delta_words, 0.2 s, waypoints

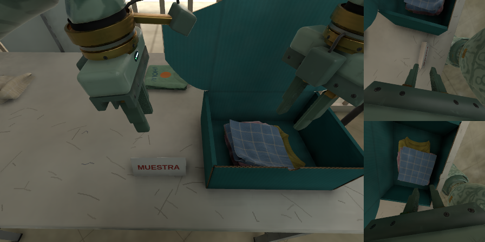R 188 213 192, -8 100 -4, 42 0 -91, 28. L -64 214 190, 13 99 -1, -2 -1 -100, 30. Base. Head 0 50. Camera 414, 0 77 64, 100 0 0

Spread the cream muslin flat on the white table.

R left 1 near 1 tipaway 0 L left 1 near 1 tipaway 0 B500554500 E500499
